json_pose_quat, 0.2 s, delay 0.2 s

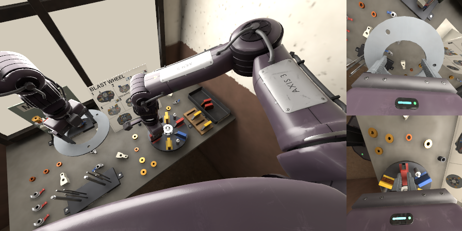R 429 10 904, 0 0 -100, 92 40 0, 13. L 457 280 989, 0 0 -100, 80 -59 0, 96. Base. Camera 128 -13 1477, 55 -12 -83, -21 -98 0
{"right": {"position": [0.429, 0.010, 0.904], "rotation": [0.001, -0.549, -0.836, 0.002], "gripper": 0.013}, "left": {"position": [0.457, 0.280, 0.989], "rotation": [0.000, 0.893, 0.451, -0.001], "gripper": 0.096}, "base": [0.000, 0.000, 0.000]}

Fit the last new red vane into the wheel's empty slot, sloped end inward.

{"right": {"position": [0.428, 0.010, 0.902], "rotation": [0.000, -0.548, -0.837, 0.002], "gripper": 0.000}, "left": {"position": [0.456, 0.280, 0.992], "rotation": [0.001, 0.892, 0.451, 0.000], "gripper": 0.110}}
